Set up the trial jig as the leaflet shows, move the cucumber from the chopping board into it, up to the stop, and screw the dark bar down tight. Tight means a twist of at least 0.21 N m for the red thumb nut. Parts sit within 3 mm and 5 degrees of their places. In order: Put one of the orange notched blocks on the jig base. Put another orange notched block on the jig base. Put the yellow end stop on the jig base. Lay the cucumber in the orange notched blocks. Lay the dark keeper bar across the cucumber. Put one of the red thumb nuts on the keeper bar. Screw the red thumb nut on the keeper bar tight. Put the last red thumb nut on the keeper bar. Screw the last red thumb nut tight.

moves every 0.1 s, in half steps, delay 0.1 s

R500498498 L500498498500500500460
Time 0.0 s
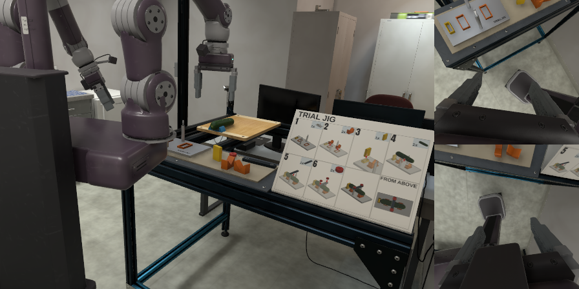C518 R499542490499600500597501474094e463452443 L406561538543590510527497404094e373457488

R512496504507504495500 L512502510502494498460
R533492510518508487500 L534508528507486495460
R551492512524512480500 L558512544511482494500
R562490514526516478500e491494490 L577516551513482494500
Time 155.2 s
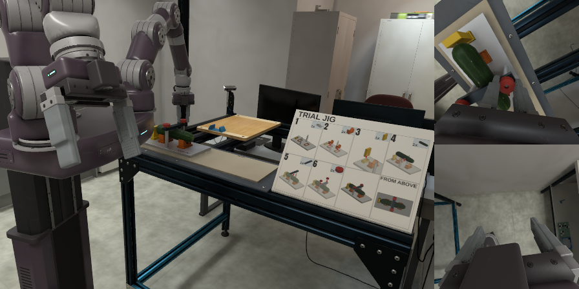C518 R463540352530589465450483415094e409453417 L464590610501600501597499523029e452480566

L500498498500516500500
hold
hold
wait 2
L501498496500502500513
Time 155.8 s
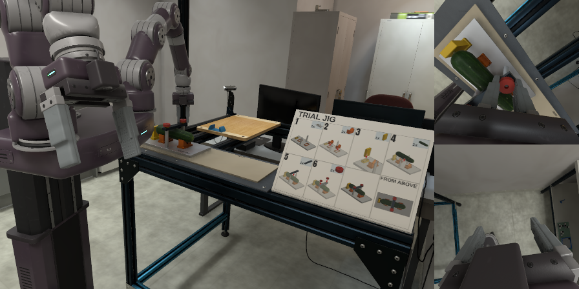C518 R463540352530589465450483415094e409453417 L464590610501600500599499512029e452480566

hold
hold
hold
hold
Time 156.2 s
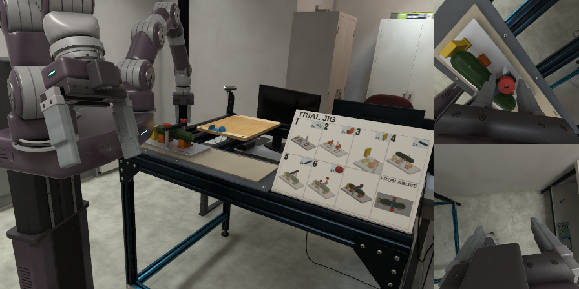C518 R463540352530589465450483415094e409453417 L464590609501600500599499512042e452480566

hold
L498462498504498499500
L499428494509496497540
L495412483515494494540
L492414472524492490538
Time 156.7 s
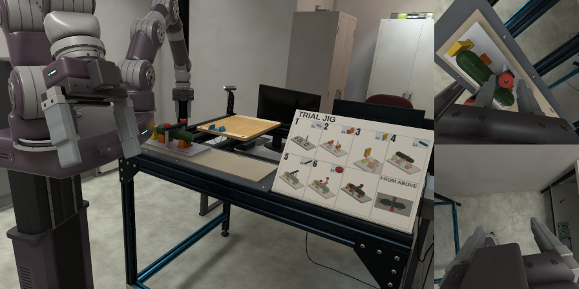C518 R464540352530589464450483415094e409453417 L464583609502600504599498513056e450475561

L490424464528490488500
L490438462530488489500
L490450464530488489500
L490462464530488489500
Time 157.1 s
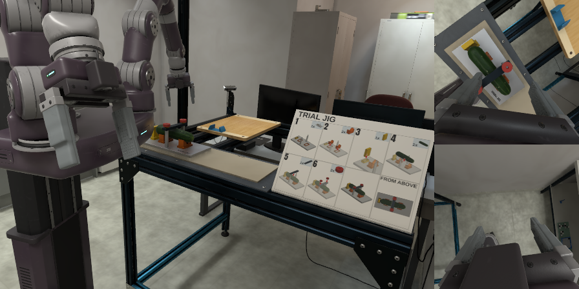C518 R463540352530589464450483415094e409453417 L462567602509597524597487518094e445461543

L491478470526490490500
L491490478521492493500
L494498489513494496500
hold
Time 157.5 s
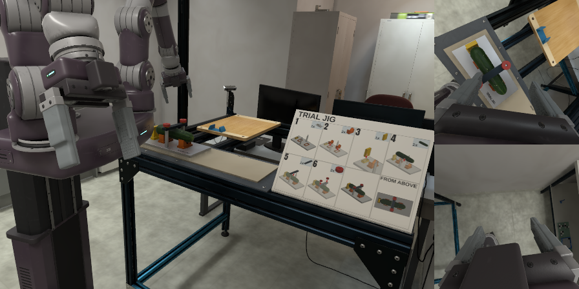C518 R463540352530589465450483415094e409453417 L460561596513589544594475521094e442456529

hold
hold
hold
hold
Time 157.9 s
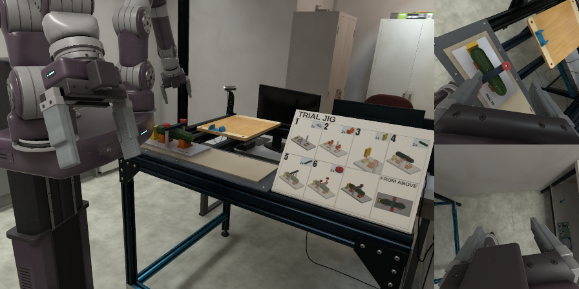C518 R463540352530589465450483415094e409453417 L460562596513588546594474522094e441456528

hold
hold
hold
hold
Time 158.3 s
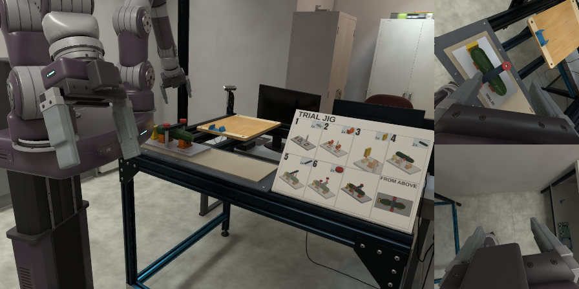C518 R463540352530589465450483415094e409453417 L460562596513588546594474522094e441456528

hold
hold
hold
hold
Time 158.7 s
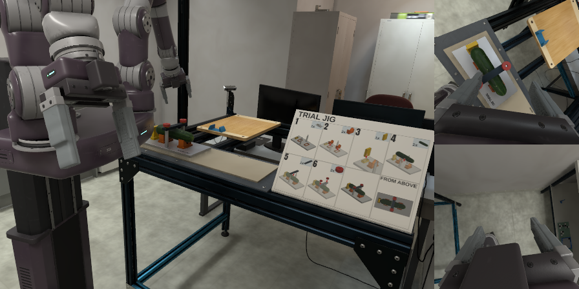C518 R463540352530589465450483415094e409453417 L460562596513588546594474522094e441456528

done
